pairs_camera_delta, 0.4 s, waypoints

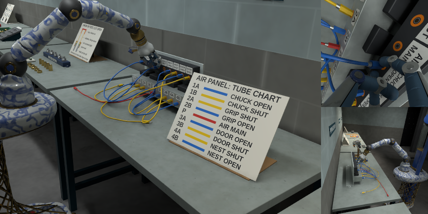R -33 -218 1723, 40 70 59, 70 -65 29, 29, tips 0 29 102, 17 9 146, -17 10 146. Base. Camera 609, 2 -93 -36

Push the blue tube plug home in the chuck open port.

position x=-13 y=+9 z=-6 grip=-1 thumb thumb_x=+0 thumb_y=+0 thumb_z=+0 index index_x=+0 index_y=+0 index_z=+0 middle middle_x=+0 middle_y=+0 middle_z=+0 | base forward=+0 left=+0 turn_left=+0.0
